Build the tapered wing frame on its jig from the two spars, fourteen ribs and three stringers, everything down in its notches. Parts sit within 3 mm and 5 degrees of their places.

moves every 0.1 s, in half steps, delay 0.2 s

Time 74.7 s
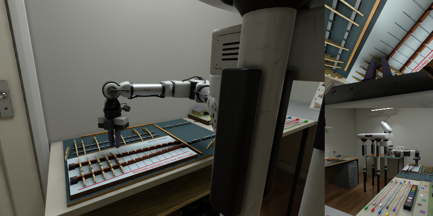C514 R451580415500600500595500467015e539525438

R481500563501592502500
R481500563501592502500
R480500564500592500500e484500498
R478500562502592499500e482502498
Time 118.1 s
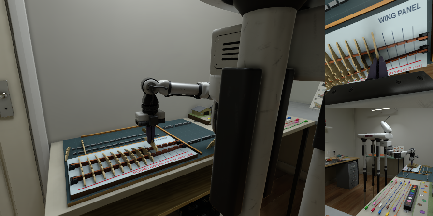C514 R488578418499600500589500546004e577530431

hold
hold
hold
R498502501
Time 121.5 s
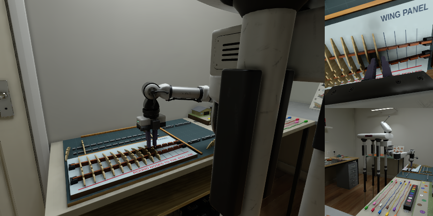C514 R488581419500600500586500551016e578531431

R483500595
R483500605
R481500610
R480500611
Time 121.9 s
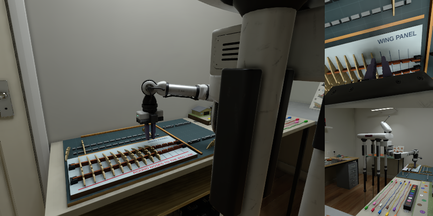C514 R485580436500600500586500551016e576531432

R480502611
R481502610
R481502606
R484506589
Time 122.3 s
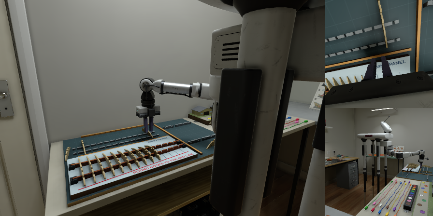C514 R481580459500600499586501551016e569530434

R488510570
R491512544
R495510522
R498506508
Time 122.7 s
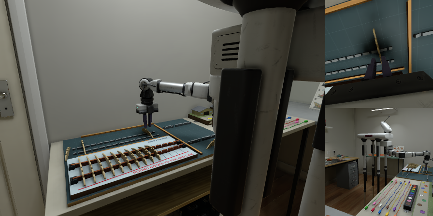C514 R478582477500600499586501551016e560529436

hold
hold
hold
R500508500e502514499
R500516500e500516500
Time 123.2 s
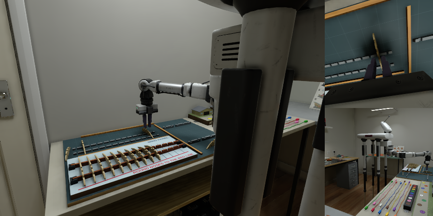C514 R478583478499600500586501551016e559529437

R499526498
R500528500
R500526500
R500520500
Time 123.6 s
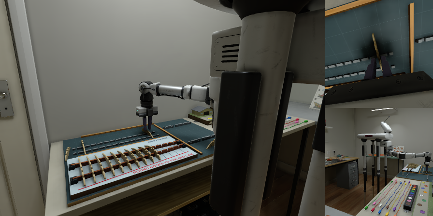C514 R478587478499600500586501551016e559532436

R500512500
R500504500500500500484
hold
hold
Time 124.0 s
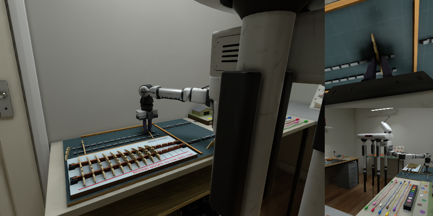C514 R478590478499600500586501551016e559534436

hold
R500498500
R500490500
R500480500
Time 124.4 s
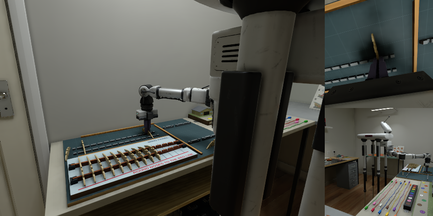C514 R478590478499600500586500551004e559534436

R501466497500504500500
R502454492500512500500
R507452481500530500500
R510460467500550500500
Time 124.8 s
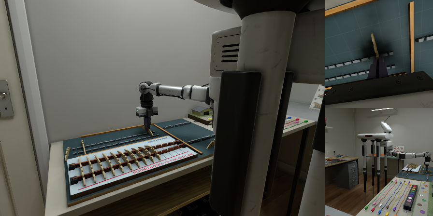C514 R478585478499600500587501549004e559532436

R514474455498570501500
R517486446498586501500
R518496440500596500500e538506492
R519500437500598500500
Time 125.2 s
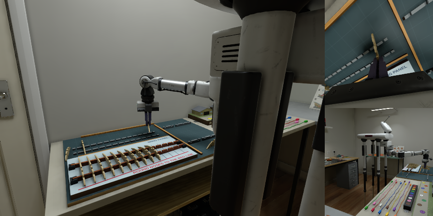C514 R480577470499600500600501510004e563528436

R519500437498598501500
R517500439498600501500
R517500439498600501500
R519500437499600498500
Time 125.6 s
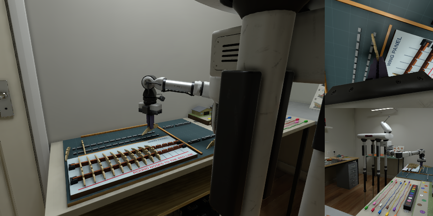C514 R484577457499600501581501441004e571529434

R519500437499600498500e523504495
R519500437500600500500
R517500439498598501500
R520500439498598501500
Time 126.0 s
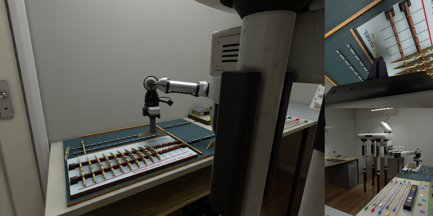C514 R488577443500600501520501402004e577528432

R519500437498600501500
R518500440500598500500
R515500447499586498500
R514502455497574499500e511504495
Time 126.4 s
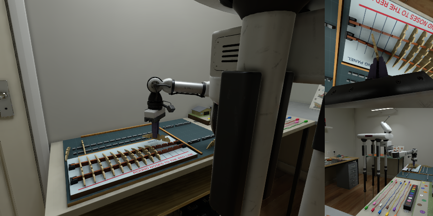C514 R492577430500600500450500413004e582528429

R510508467498552501500e511510495
R505516482500530500500
R502516492
R501512497500504500500
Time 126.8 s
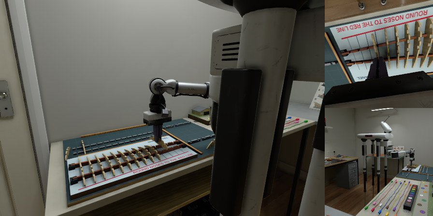C514 R495578422500600500416500446004e585528428

R500508500
hold
hold
hold
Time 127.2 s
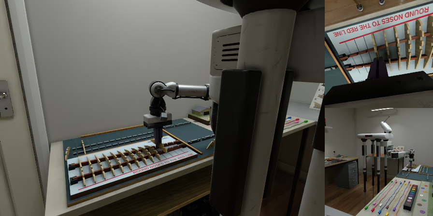C514 R495581421500600500414500449004e585529428

R500502500
R500506500
R500508500
R500510500
R500512500
R502512499
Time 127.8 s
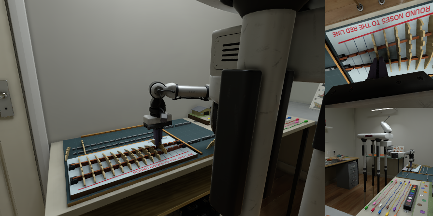C514 R495582421500600500414500449004e585529428

R502512499
R500514500
R500514500
R500514500
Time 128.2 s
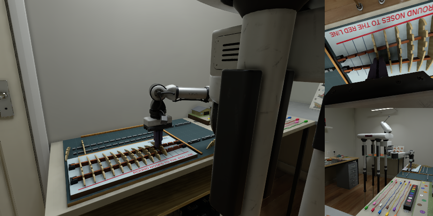C514 R495584421500600500414500449004e585530428

R500514500
R500514500
R500516500
R500518500
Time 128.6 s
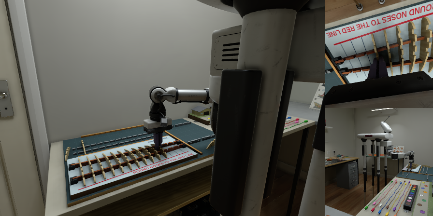C514 R495586421500600500414500449004e585531428

hold
R500518500
hold
hold
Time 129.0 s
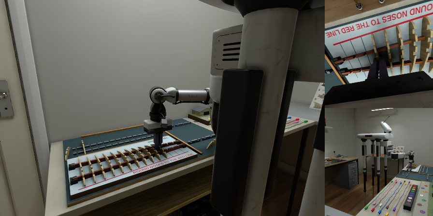C514 R495586421500600500414500449004e585532428

R500510500
R500504500499500498512
hold
hold
R500502500
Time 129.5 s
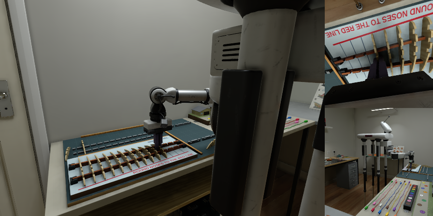C514 R495587421500600500414500449004e585532428

R500496500
R500490500
R500482500
R497474499
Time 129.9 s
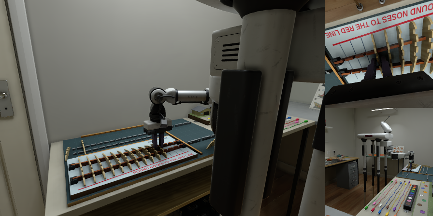C514 R495587421501600500414500449016e585532428

R491470501
R473478506
R451488509
R424496512
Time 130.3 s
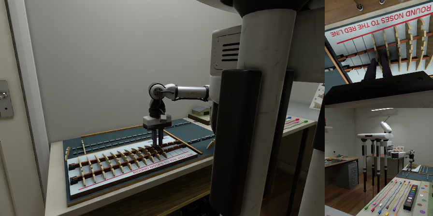C514 R494582421501600500414500449016e584529428

R402500514
R391500516
R387500517e390504522
R385500518
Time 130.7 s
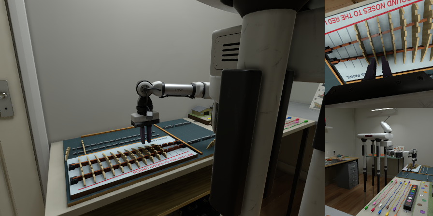C514 R479580424501600499414500449016e569527434

R385500518
R385500518
R386500520
R386500520
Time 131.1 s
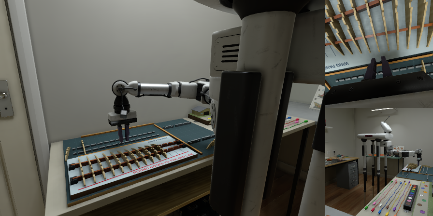C514 R455580427501600499414501449016e544527438

R386500520
R388502519
R392502518
R407506515
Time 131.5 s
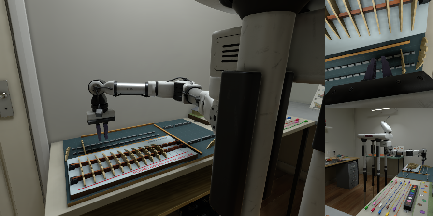C514 R430580431501600499414500449016e520526434

R429512513
R458514509
R480512506
R493506504
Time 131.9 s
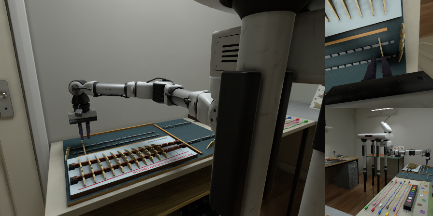C514 R410581434501600499414500449016e500526426

R498502501501498502500
hold
R500500500
R500502500
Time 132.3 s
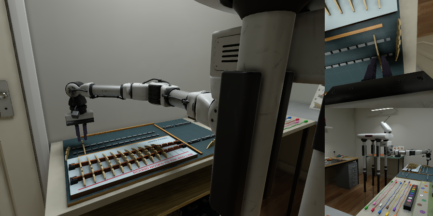C514 R407583435501600499414500448016e497527425

R500508500
R500516500
R500524500
R501530497
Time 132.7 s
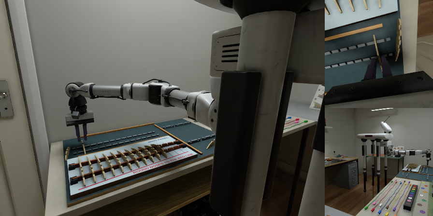C514 R407583435500600499415500448016e497527425

R501528497
R500520500
R501510502
R500502500500500500484
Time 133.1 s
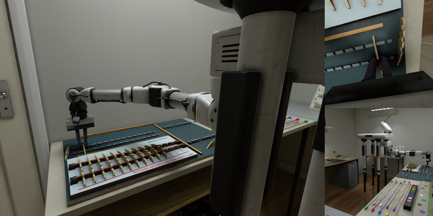C514 R407589434500600499415500448016e498530425

R500500500
hold
hold
hold
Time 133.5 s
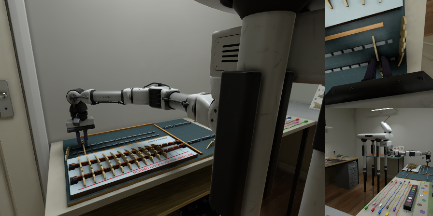C514 R408590434500600499415500448016e498530425

hold
R500498500
R500490500
R500480500
R504466499500496500500
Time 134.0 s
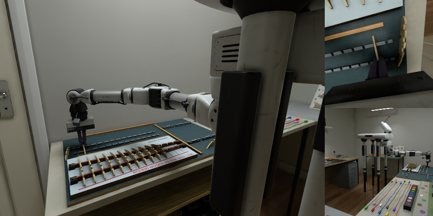C514 R408590434500600499415500448004e498530425

R512454500500488500500
R531452496498472501500
R552458495499452498500
R575474494499430498500
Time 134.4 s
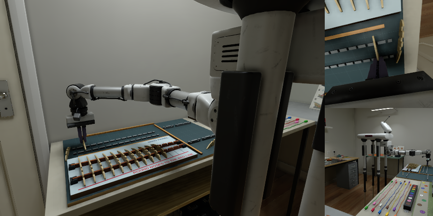C514 R409584434500600500417500445004e499527426

R590486491499414498500e586502537
R599496490500406500500
R602500491500402500500
R603502490499400498500
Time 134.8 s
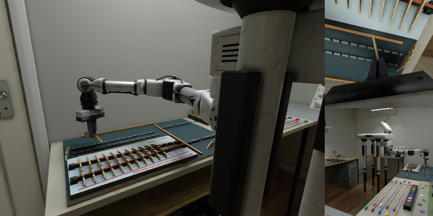C514 R423577433500600500452500412004e514524432

R602500488499402498500
R602500488499402498500
R603500490499402498500e598514503
R602502491499400498500
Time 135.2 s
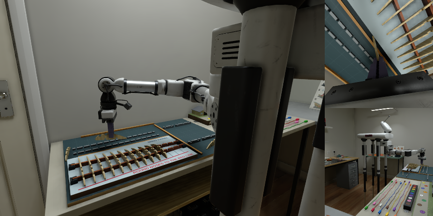C514 R445577431500600501523501403004e536525437

R602502491499400498500
R603500490499402498500
R603500490499402498500
R600500489499402498500e601514472
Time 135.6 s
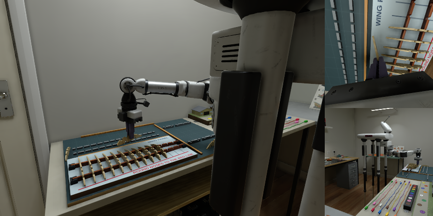C514 R467577429500600501582501443004e557527437

R599500490499404498500e597518465
R590502491499414498500e586516463
R575502494499428498500e572514464
R552510495499448498500
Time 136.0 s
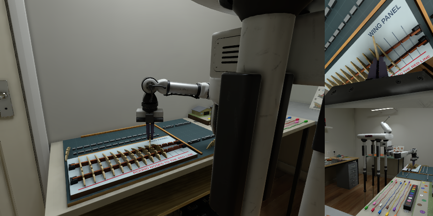C514 R489577426499600501599501512004e579530431

R529514497499470498500
R513516498500486500500
R504512499500496500500
R500508500
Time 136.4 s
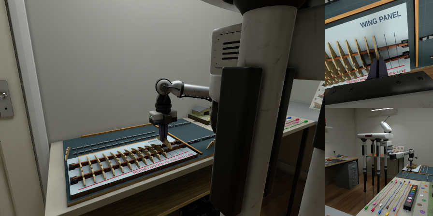C514 R501579425500600500587500550004e591533424

hold
hold
hold
R498502501
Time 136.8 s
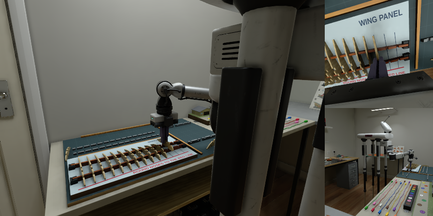C514 R502581425500600500586500552004e592534424

R498506501
R498508501
R500510500
R500512500
R502512499
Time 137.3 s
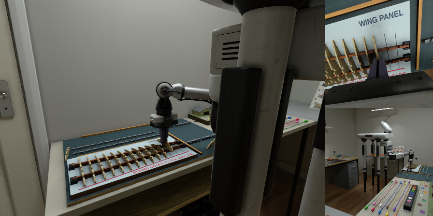C514 R501582425500600500586500551004e591534424

R500512500
R500512500
R500512500
R500514500
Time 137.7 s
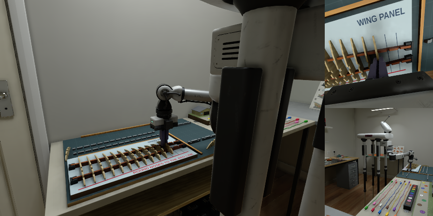C514 R501584425500600500586500551004e592535424

R500514500
R500514500
R500516500
hold
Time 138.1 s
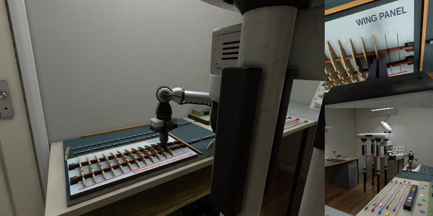C514 R501586425500600500586500551004e592536424

hold
R500510500
R500504500499500498512
hold
hold
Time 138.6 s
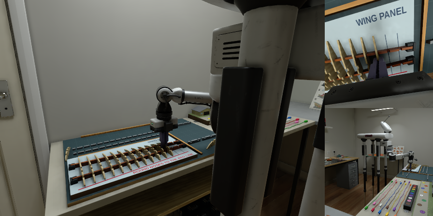C514 R501586425500600500586500551004e592536424

hold
hold
hold
R500498500
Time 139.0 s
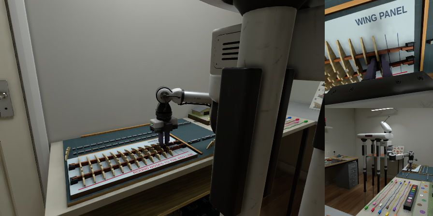C514 R501587425500600500586500551016e591537424

R500490500
R500482500
R497474499
R490472499
R468478499500502500500
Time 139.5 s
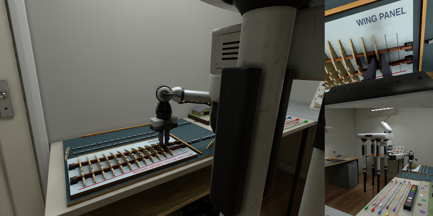C514 R501585425500600500586500551016e591535424

R446488497
R418496496500504500500
R398500498e396502542
R385502496500504500500
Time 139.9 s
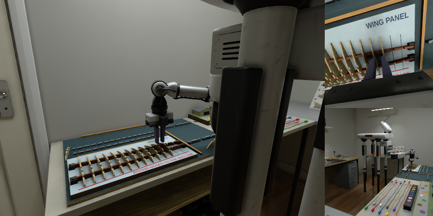C514 R495580425500600500586500551016e585532428

R382500496501506502500
R382500496501506502500
R382500496501506502500
R380500495
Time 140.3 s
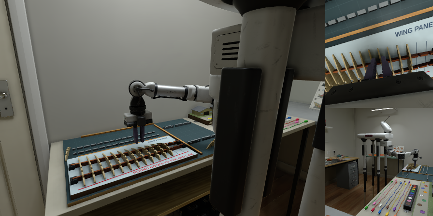C514 R471580424501600500588500547016e561532436

R380500495501504502500
R381500497501506502500
R381500497501506502500
R381500497501506502500
